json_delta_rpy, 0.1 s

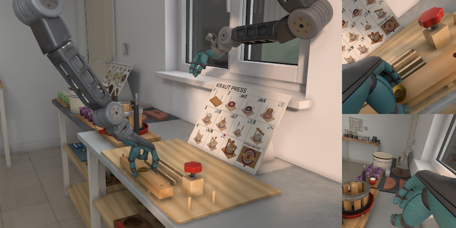R 399 -67 312, -3 45 -89, 87 45 20, 20, tips 15 29 124, 23 64 125, 6 64 126, -10 40 66. L -51 41 41, 1 1 -100, -63 78 0, 38, tips 15 -20 124, 24 -73 125, 6 -73 125, -10 -41 58. Base. Camera -1045 -234 466, 96 18 -22, 18 -98 0

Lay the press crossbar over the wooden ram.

{"left": {"position": {"x": 2.4, "y": 1.3, "z": 10.4}, "grip": 0.24, "ring": {"ring_x": 0.0, "ring_y": -0.9, "ring_z": -1.1}}}
